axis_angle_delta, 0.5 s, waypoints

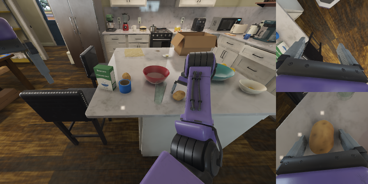R 262 -644 24, -6 58 -81, 99 10 0, 94. L 424 -12 359, 0 0 -100, 0 100 0, 94. Camera 109 -62 495, 53 -56 -64, -73 -69 0

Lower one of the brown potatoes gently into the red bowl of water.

right position: 0.0 0.1 -0.1; rotation: -0.66 0.34 0.68 0.1; gripper: 9.0
left position: 0.0 0.0 0.0
